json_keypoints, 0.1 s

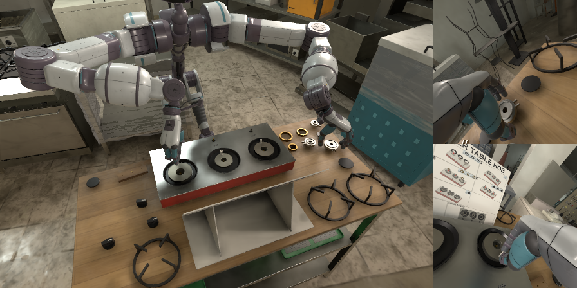R 676 -181 112, 9 -4 -99, 86 -51 10, 0, tips 21 46 153, 24 69 155, 9 56 79. L 748 497 28, 0 0 -100, -41 -91 0, 73, tips 22 -11 153, 34 -104 154, 9 -105 154. Base. Camera 1336 -237 817, -68 22 -70, 33 94 -2
{"right": {"points": [665.3, -177.0, 231.8, 667.9, -176.3, 111.5, 685.0, -186.4, 113.4], "thumb": [21.0, 46.3, 152.9], "index": [24.5, 69.3, 154.6], "middle": [8.7, 55.7, 79.4]}, "left": {"points": [747.7, 496.7, 147.6, 729.3, 454.3, 27.5, 767.1, 539.5, 27.8], "thumb": [21.6, -11.1, 153.2], "index": [33.8, -104.4, 154.4], "middle": [9.0, -105.1, 154.5]}, "base": [0.0, 0.0, 0.000]}

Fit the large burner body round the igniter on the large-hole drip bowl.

{"right": {"points": [665.3, -176.9, 229.4, 668.0, -176.2, 109.0, 685.1, -186.3, 111.0], "thumb": [24.1, 63.8, 147.0], "index": [27.4, 52.5, 148.3], "middle": [8.7, 55.7, 78.8]}, "left": {"points": [747.7, 496.7, 147.6, 729.2, 454.2, 27.5, 767.1, 539.6, 27.8], "thumb": [21.6, -10.8, 153.2], "index": [33.7, -104.6, 154.4], "middle": [9.0, -105.6, 154.4]}, "base": [0.0, -0.1, 0.000]}
